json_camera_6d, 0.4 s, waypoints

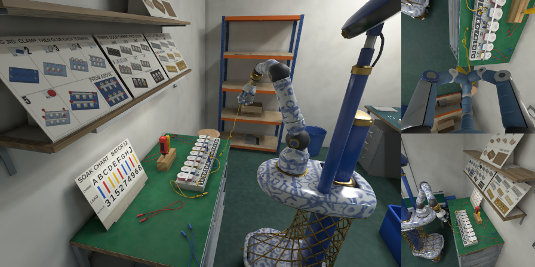R 285 -203 1453, -34 81 48, -74 -54 40, 1, tips 0 -9 130, 8 2 134, -8 2 134. Base. Camera 837, 0 -90 -43
{"arm": {"position": [0.285, -0.203, 1.453], "rotation": [-0.588, 0.218, -0.779, -0.735, -0.545, 0.403], "gripper": 0.001, "thumb": [0.000, -0.009, 0.130], "index": [0.008, 0.002, 0.134], "middle": [-0.008, 0.002, 0.134]}, "base": [0.000, 0.000, 0.000]}

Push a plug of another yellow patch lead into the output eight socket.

{"arm": {"position": [0.342, -0.144, 1.518], "rotation": [-0.591, 0.222, -0.776, -0.735, -0.544, 0.404], "gripper": 0.000, "thumb": [0.000, -0.006, 0.128], "index": [-0.003, -0.002, 0.125], "middle": [0.003, -0.002, 0.125]}, "base": [0.000, 0.000, 0.000]}
